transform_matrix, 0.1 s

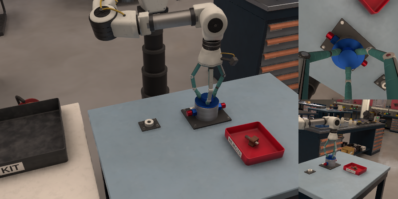R 589 -24 84, 0 0 -100, 12 -99 0, 38, tips 0 -26 199, 21 13 199, -22 13 199. Camera 1407 -541 730, -78 28 -56, 36 93 -4
matrix: 0.993 0.119 0.002 0.589 0.119 -0.993 -0.002 -0.024 0.002 0.002 -1.000 0.084; gripper: 0.038; thumb: 0.000 -0.026 0.199; index: 0.021 0.013 0.199; middle: -0.022 0.013 0.199

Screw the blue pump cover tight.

matrix: 0.993 0.117 0.002 0.589 0.117 -0.993 0.002 -0.023 0.002 -0.002 -1.000 0.082; gripper: 0.022; thumb: 0.000 -0.017 0.196; index: 0.007 0.007 0.195; middle: -0.010 0.003 0.195
